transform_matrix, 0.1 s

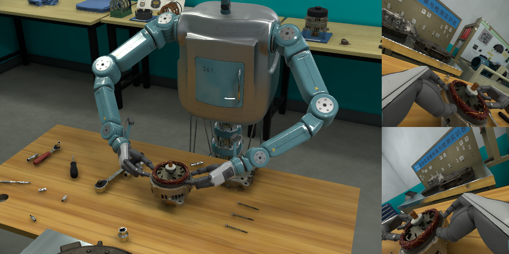R 581 -89 112, -2 94 -34, 100 2 0, 15, tips 13 27 124, 15 70 125, 6 44 75. L 570 60 111, 6 -94 -33, -100 -7 1, 25, tips 13 -18 125, 15 -71 126, 6 -44 74. Base. Camera 1671 512 958, -81 -33 -48, -38 93 -1
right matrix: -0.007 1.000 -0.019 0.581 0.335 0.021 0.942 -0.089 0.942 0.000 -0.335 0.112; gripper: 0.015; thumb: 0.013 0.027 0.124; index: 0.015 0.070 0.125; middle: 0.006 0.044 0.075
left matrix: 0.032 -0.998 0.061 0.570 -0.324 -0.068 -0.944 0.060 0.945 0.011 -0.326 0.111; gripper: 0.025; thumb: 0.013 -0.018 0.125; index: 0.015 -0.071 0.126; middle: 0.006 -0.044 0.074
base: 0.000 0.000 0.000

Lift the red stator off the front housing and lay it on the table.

right matrix: -0.011 1.000 -0.020 0.577 0.311 0.022 0.950 -0.064 0.950 0.004 -0.312 0.109; gripper: 0.026; thumb: 0.025 0.016 0.126; middle: 0.006 0.044 0.074
left matrix: 0.027 -0.997 0.077 0.571 -0.308 -0.081 -0.948 0.040 0.951 0.002 -0.310 0.109; gripper: 0.007; thumb: 0.022 -0.035 0.123; index: 0.015 -0.070 0.126; middle: 0.006 -0.044 0.075
